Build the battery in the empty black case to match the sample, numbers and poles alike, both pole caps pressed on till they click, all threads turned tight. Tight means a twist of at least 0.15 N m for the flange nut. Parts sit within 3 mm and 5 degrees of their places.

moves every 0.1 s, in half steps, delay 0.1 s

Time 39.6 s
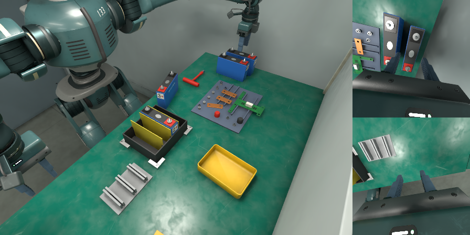C547 R417610305500600500441500419046e343568317 L576623477500600500560500580056e513569518

hold
L500520498
L502538498
L502540498
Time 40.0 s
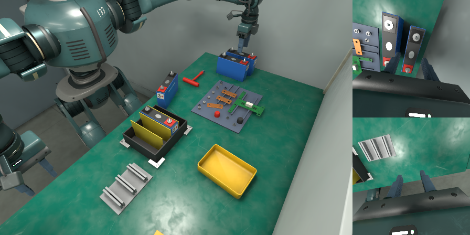C547 R417610305500600500441500419046e343568317 L576626477500600500560500580056e513569518

L500532500
L500520500
L500508500
hold
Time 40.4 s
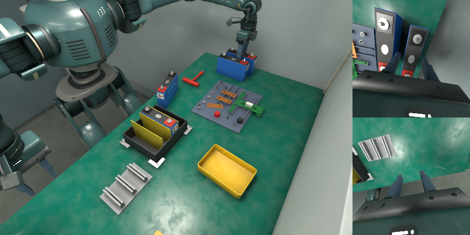C547 R417610305500600500441500419046e343568317 L576632476500600500560500580056e514570518

L500500500500502498460
L500500500500502498460
L500500500500500500460
L500500500500498500460
